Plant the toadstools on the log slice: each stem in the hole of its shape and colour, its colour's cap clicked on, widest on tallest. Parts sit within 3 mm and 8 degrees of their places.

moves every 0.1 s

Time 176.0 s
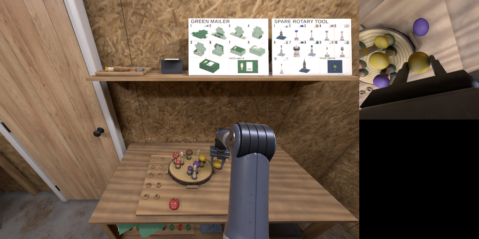C529 R555657386500600500598500480056e543553315

R465470528500502500500
R464473529500503500500
R463479530
R462485530500502501500
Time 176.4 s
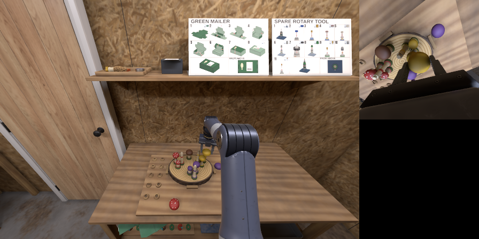C529 R539645399501600500597499477056e536557320

R471499522
R484511513
R494509505
hold
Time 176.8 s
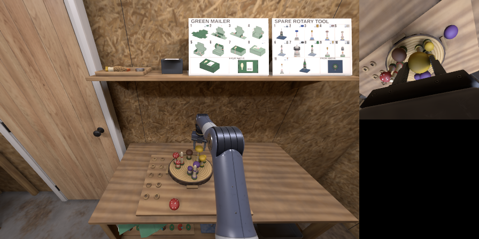C529 R530647406500600499597500476056e532563325

R501499499
hold
hold
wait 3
R500501499
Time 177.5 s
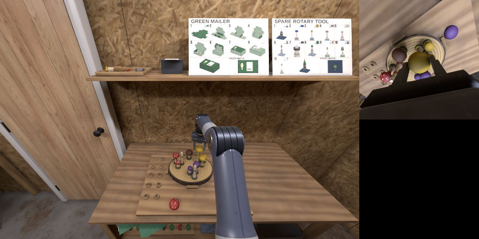C529 R530647406500600499597500476056e532563325

R500504499
R500506498
R501506498
R501507499
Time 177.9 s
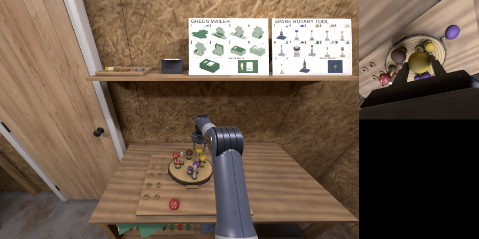C529 R530650406500600500597500476056e532563326

R501507499
hold
hold
hold
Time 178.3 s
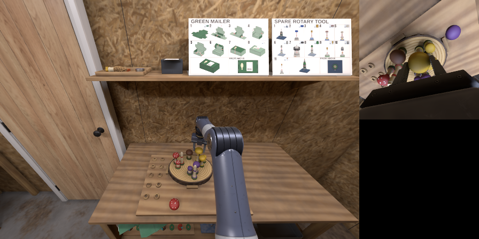C529 R530652406500600500597500476056e532564326

R500501499500500500510
R500501499500500500508
hold
hold
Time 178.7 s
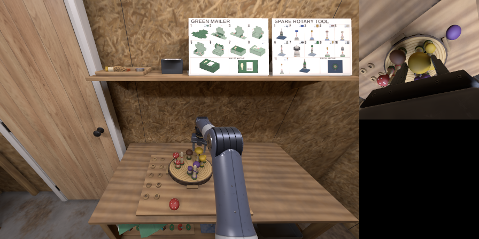C529 R530652406500600500597500476064e532564327

R501492499
R501479498
R501477498
R500487499
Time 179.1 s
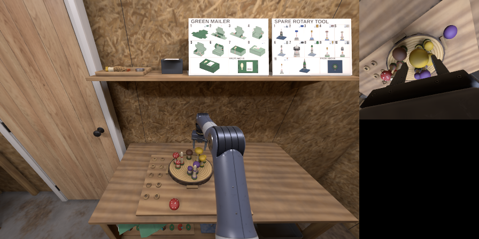C529 R530645406500600500597500476064e532562325

hold
hold
R501499498500500500460
R501499498500500500460
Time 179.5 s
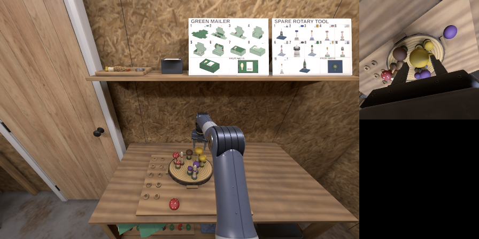C529 R530645406500600500597500476055e532562325

R501499499500500500461
hold
hold
hold
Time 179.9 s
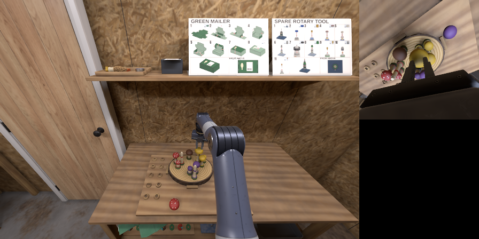C529 R530645406500600499597500476020e532562325

hold
hold
R500502499
R500506499
R500509499
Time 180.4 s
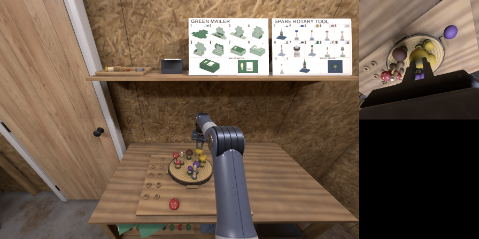C529 R530646406500600500597500476020e532562325

R500512499
R500514499
R500514498
R501510498
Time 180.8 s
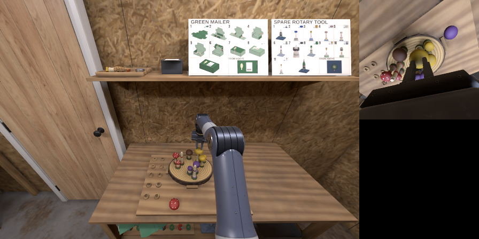C529 R530647407500600501597500476020e532562326

R501504499
R500501499
hold
hold
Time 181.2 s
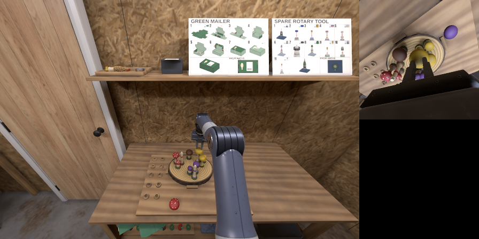C529 R530646406500600500597500476020e532562325

R502489498
R506478498500502500540
R520478497500505500540
R535488494500508500540
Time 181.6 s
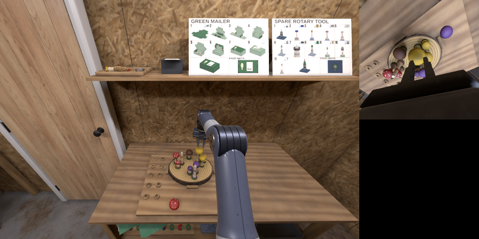C529 R534640406500600499596500472029e534560324

R543504494500511500540
R543520494500512500534
R539531495500511500500
R536534495500510499500
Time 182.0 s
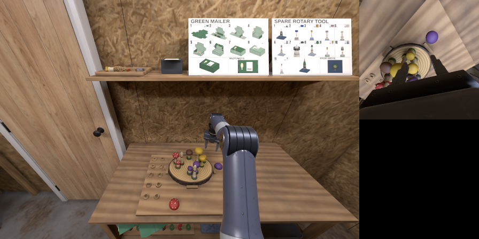C529 R552647404499600499590500457065e542561324

R533538495500511499500
R528540496501511500500
R524544496501511500500
R519544497500510500500
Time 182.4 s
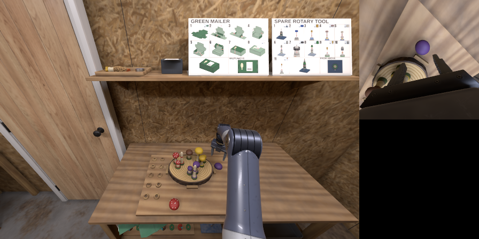C529 R564665402500600500582500442072e549567328

R512537498500507500500
R505527499
R501514499
hold
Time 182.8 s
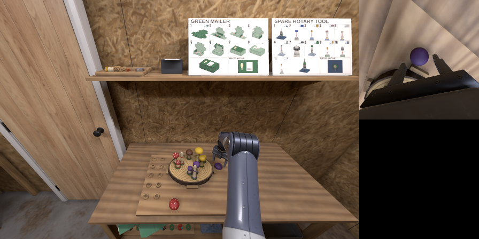C529 R568678402500600499578500437072e551573332

R500499499
hold
hold
R501509499
R501518499
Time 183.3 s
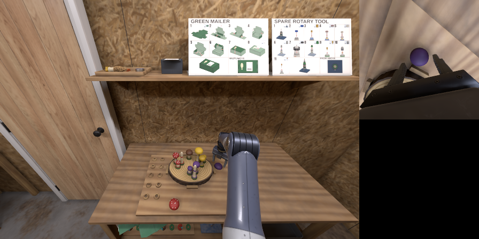C529 R568679402500600500578500437072e551574332

R501520499
R500514499
R500507499
hold
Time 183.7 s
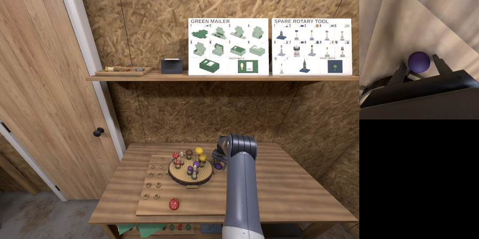C529 R568686401500600499578500437072e552577334

hold
R500499500500501500460
R500499500500501500460
R500500499500500500460
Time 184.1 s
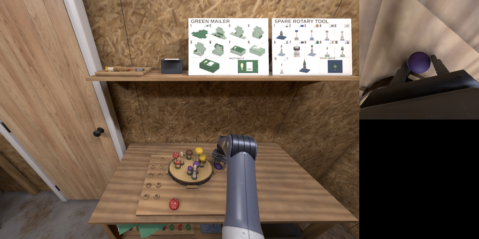C529 R568686402500600499578500437059e552578335

R500499499500500500460
R500499499500500500490
R500499499500500500490
R500499499500500500490
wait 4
R500487499
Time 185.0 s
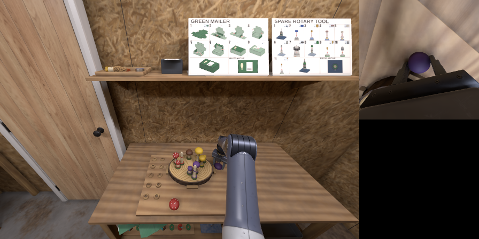C529 R568686402500600499578500437056e552578335

R500473499
R496461496500499500500
R491455493500497500500
R481455488500494500500
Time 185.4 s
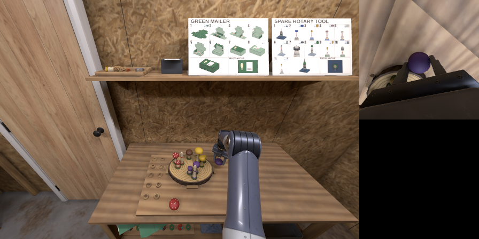C529 R566671400500600500579500439056e550569329

R472460483500491500500
R466466479500489500500
R464470478500489500500
R462473477500490500500
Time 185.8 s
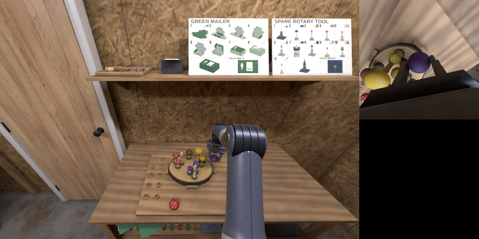C529 R552655392500600500587500451056e542556318

R460475475500489500500
R459477474500489500500
R458480474499490500500
R458486475499490501500
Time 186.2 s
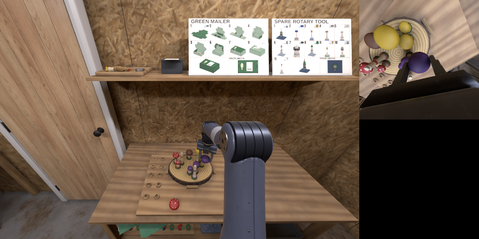C529 R534645382501600500594499466056e534547306

R459492475500490501500
R471503482500494500500
R484512490500498500500
R494511496
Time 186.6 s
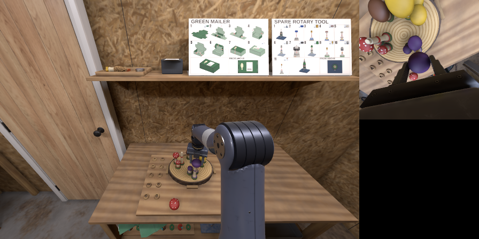C529 R520646374501600500597499475056e529544301

hold
R501500499
hold
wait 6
R501502500
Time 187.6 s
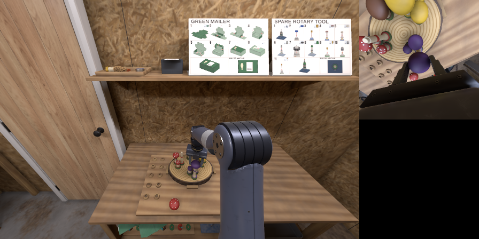C529 R520647374501600500597499475056e529544302

R500505501
R500507501
R500507500
R500507499
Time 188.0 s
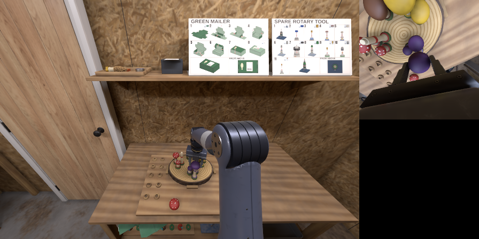C529 R520650374501600500597499475056e528545303

R500506499
R501504499
hold
hold
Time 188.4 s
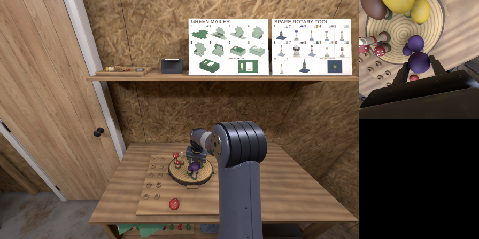C529 R520651374500600500597500475056e528545304

R501502500500500500510
R501502499500500500508
R501502499
hold
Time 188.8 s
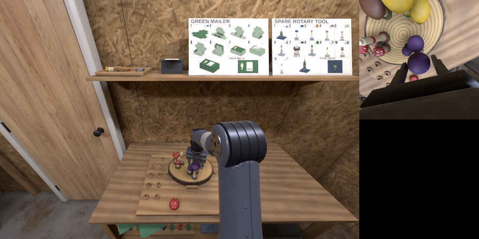C529 R520652374500600500597500475064e528545304

R500497500
R500486499
R501476499
R501481499
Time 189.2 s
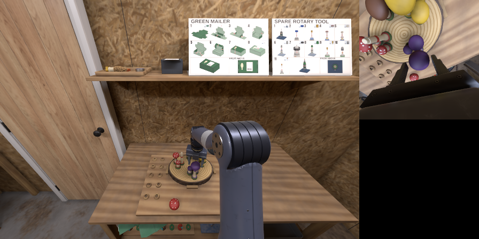C529 R520647374500600500597500475064e529544302

hold
hold
R501500499500500500460
R501500499500500500460
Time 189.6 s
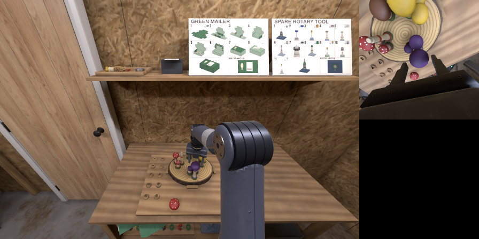C529 R520645374500600500597500475061e529544301

R500499499500500500460
hold
hold
hold
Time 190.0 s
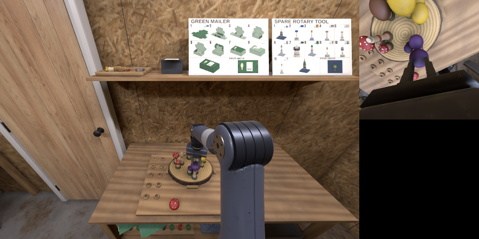C529 R520645374500600500597500475025e529544301

hold
hold
R501501500
R501504500
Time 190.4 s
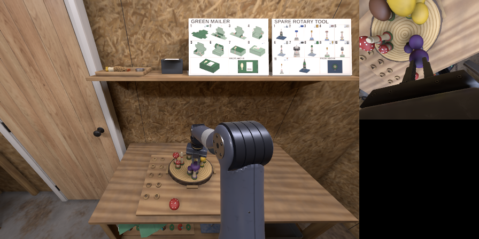C529 R520645374500600500597500475021e529544301

R501508499
R501511499
R501514499
R501514499
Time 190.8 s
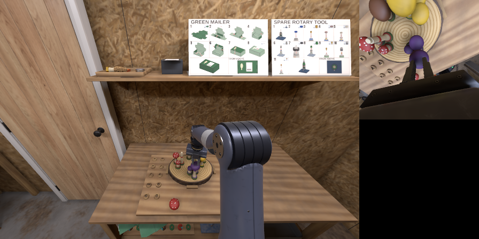C529 R520646375500600501597500475020e529544302

R501513498
R501508498
R501502498
R501501499
hold
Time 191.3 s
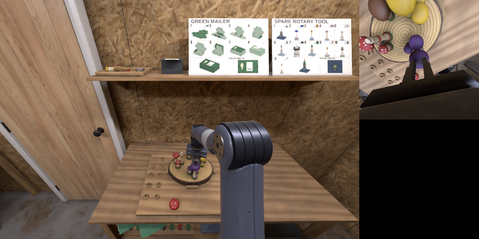C529 R520646374500600500597500475021e529544302

hold
R500489498
R498479496500499500540
R488486483500497500540
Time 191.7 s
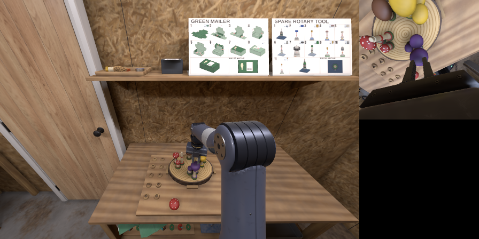C529 R519642374500600500597500476021e529543299

R476501469500494500540
R471515465500492500540
R472524465500491500533
R473529466500491501500
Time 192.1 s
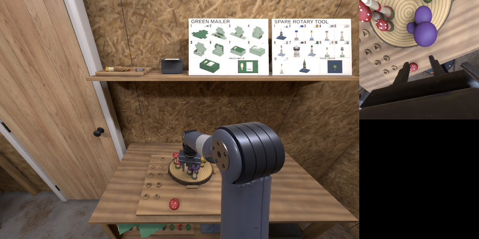C529 R508647360501600500599499487057e525540292

R474531467499491501500
R475533468499490500500
R476535469500490500500
R477537472500491501500
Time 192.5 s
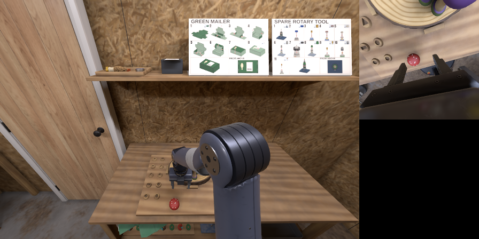C529 R496662345501600500600499501072e519541293

R480538475500491501500
R487534482500494501500
R493526490
R498514496
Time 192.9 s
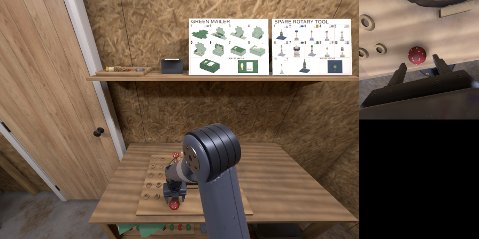C529 R490677338500600500599500510072e512545299

R500504499500499500500
hold
hold
hold
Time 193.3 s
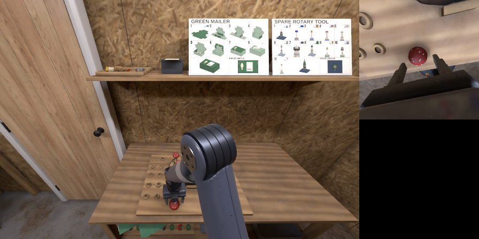C529 R490678337500600500599500511072e511546300

R500509501
R499518502
R498519503
R499514502
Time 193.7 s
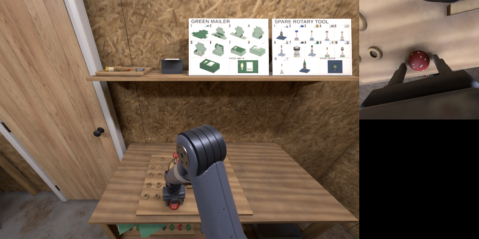C529 R489685338500600500599500511072e508550304

R500507501
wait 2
R501500499500500500460
R501500499500500500460
R500499500500500500460
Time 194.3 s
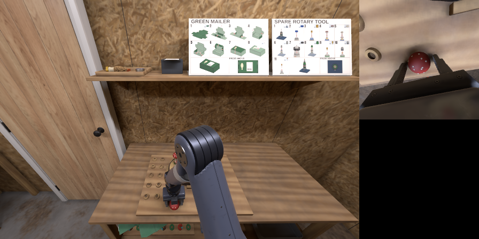C529 R489686339500600500599500511072e507551306

R500499500
hold
R501500499500500500460
R501500499500500501460
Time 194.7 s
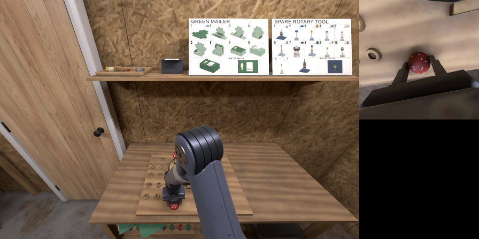C529 R489686339500600500599500511056e507551306

R501500499500500501490
R501500499500500500490
R501500499500500500490
hold
hold
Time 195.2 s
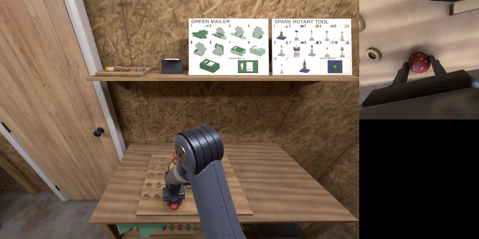C529 R489686339500600500599500511056e507551306

hold
hold
R501488502
R502475507
R505466519
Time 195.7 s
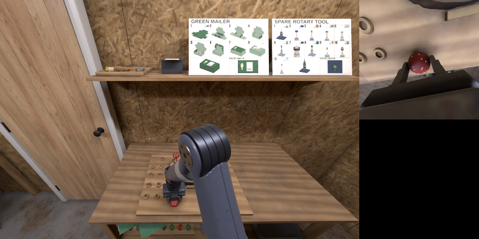C529 R489679341499600500599501511056e510548303

R507464531
R508465538
R508467541
R508469543
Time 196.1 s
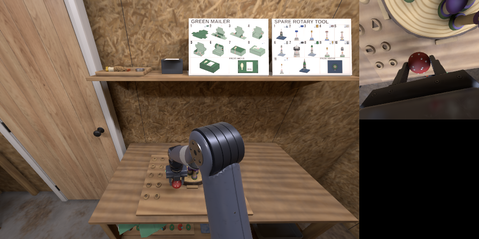C529 R492664358499600499599501511056e516546301

R508471543500501500500
R509471544
R509473543
R509475545
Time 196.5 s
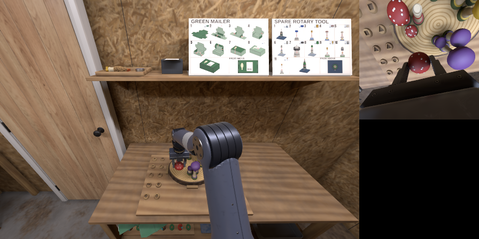C529 R496651378499600499599501510056e518549307

R509477545
R509480547
R509485547
R506498534
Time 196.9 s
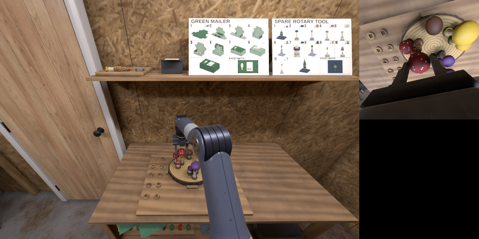C529 R499644398499600499599501510056e519557319

R504508520
R502508508
hold
hold
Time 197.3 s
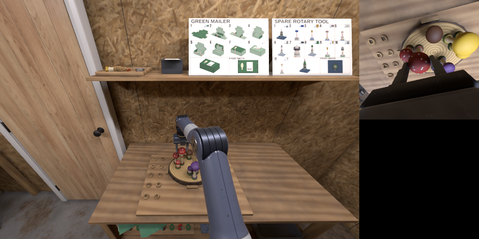C529 R500647402499600499599501510056e519562323

hold
hold
R500502500
R500504500
R501506500
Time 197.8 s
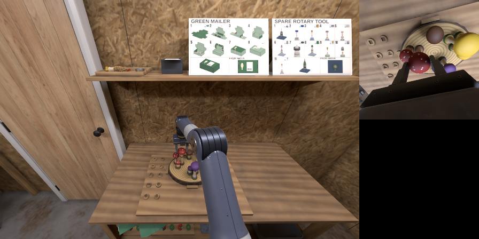C529 R500649402499600499599501510056e519562324

R501506499
R501507499
R501506499
R501503499
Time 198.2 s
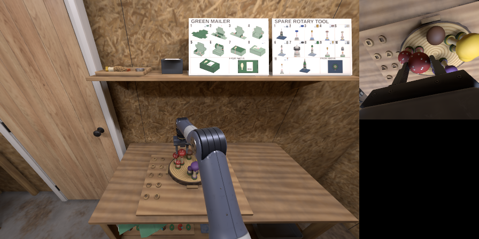C529 R500652402500600499599501510056e518563324

hold
R500501499
hold
R500501499500500500510
R500501499500500500508
hold
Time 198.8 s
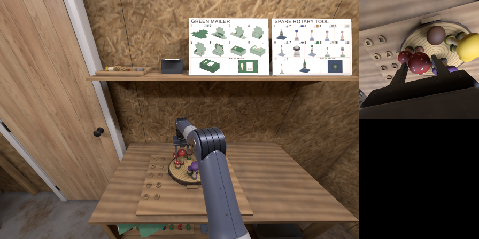C529 R500652402500600499599500510064e518564325

hold
R501496499
R501485498
R501476498
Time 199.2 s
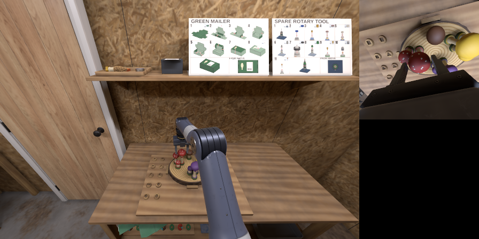C529 R500650402500600499599500510064e518563324

R501481498
hold
hold
R500500499500500500460
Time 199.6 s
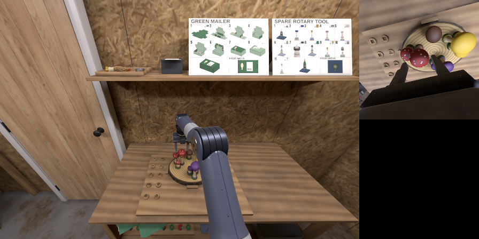C529 R500645402500600499599500510064e519561323

R500499499500500500460
R501499499500500500460
R501499499500500500467
hold
